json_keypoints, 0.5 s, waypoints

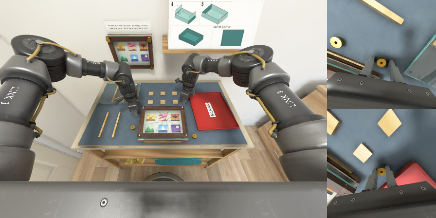R 628 -147 26, 0 0 -100, 86 -51 0, 22. L 542 181 26, 1 0 -100, 97 25 1, 40. Base. Head 0 53. Camera 124 0 597, 61 0 -79, 0 -100 0
{"right": {"points": [628.1, -147.7, 146.2, 609.9, -136.4, 26.2, 646.1, -158.1, 26.1]}, "left": {"points": [541.4, 180.9, 146.3, 571.2, 188.7, 26.5, 512.9, 173.6, 26.2]}, "base": [0.0, 0.0, 0.000], "head": [0.001, 0.918]}

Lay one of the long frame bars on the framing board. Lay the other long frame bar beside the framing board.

{"right": {"points": [628.3, -147.7, 150.0, 602.3, -131.6, 30.1, 653.7, -163.0, 29.9]}, "left": {"points": [541.2, 180.7, 150.7, 570.9, 188.4, 30.8, 512.6, 173.5, 30.5]}}
